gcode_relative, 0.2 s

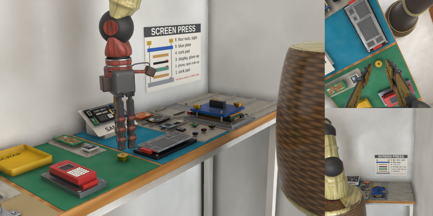R 533 216 60, 0 -1 -100, -88 48 -1, 44. Base. Camera -94 852 366, 60 -76 -25, -79 -61 -2

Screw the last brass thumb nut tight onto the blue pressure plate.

G91 G1 X0.3 Y0.4 Z-7.2 A0.3 B0.1 C0.0 S43.6
